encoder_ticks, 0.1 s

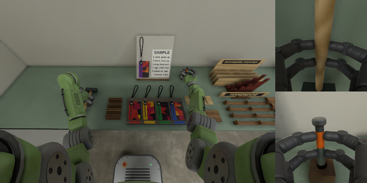R joints 25 19 31 22 123 -31 -21, 776 -401 896, 100 0 -8, -1 -100 -2, 7, tips 18 -13 130, 18 10 130, -18 11 130, -18 -12 131. L joints 22 -7 56 61 123 144 11, 480 358 855, -1 0 -100, 1 100 0, 16, tips 18 17 128, 18 -15 129, -18 -15 130, -18 14 130. Torso joints 698. Base. Head 0 54. Camera 107 0 1534, 58 0 -81, 0 -100 0
2327,2265,2402,2304,3453,1692,1808,7,18,-13,130,18,10,130,-18,11,130,-18,-12,131,2297,1971,2685,2745,3449,3683,2168,16,18,17,128,18,-15,129,-18,-15,130,-18,14,130,698,0,0,2048,2049,2667

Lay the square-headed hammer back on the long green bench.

2327,2307,2322,2316,3501,1678,1762,0,18,-7,126,19,-4,120,-17,-4,120,-17,4,122,2300,1971,2655,2770,3479,3651,2192,1,19,-1,115,14,14,108,-22,14,105,-22,-13,108,698,0,0,2048,2049,2667
